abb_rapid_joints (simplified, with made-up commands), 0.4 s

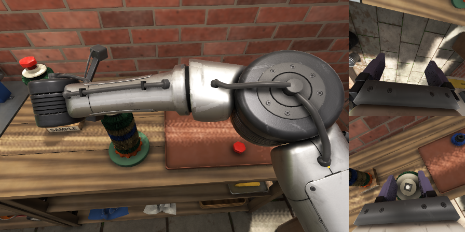R joints 112 -10 -103 77 66 -88 -77, 579 142 263, 74 -20 -64, -26 -97 0, 50. L joints 137 78 -100 121 118 -115 48, 330 400 346, 0 0 -100, 0 -100 0, 94. Torso joints 236. Camera 237 -5 581, 64 -4 -77, -6 -100 0
T_ROB_R: MoveAbsJ [112.0,-9.9,-103.5,77.4,66.0,-88.2,-77.1], v10, fine, tool0;
T_ROB_R: g_MoveTo 50.4;
T_ROB_L: MoveAbsJ [137.1,78.4,-100.4,120.7,118.1,-115.2,47.9], v10, fine, tool0;
T_ROB_L: g_MoveTo 94.0;
Set_torso [235.7];

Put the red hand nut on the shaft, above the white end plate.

T_ROB_R: MoveAbsJ [115.0,-8.2,-101.8,86.6,68.3,-92.3,-71.3], v150, fine, tool0;
T_ROB_R: g_MoveTo 61.4;
T_ROB_L: MoveAbsJ [137.1,78.3,-100.4,120.8,118.1,-115.2,47.9], v10, fine, tool0;
